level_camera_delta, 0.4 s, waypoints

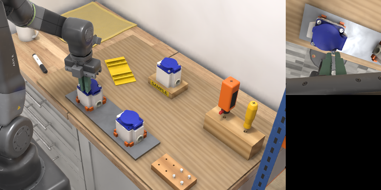R -187 866 997, 0 100 0, 92 0 -40, 8. Base. Camera 991, 1 67 74, 100 -1 0

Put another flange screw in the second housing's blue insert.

R500505501500500500497 B500500500
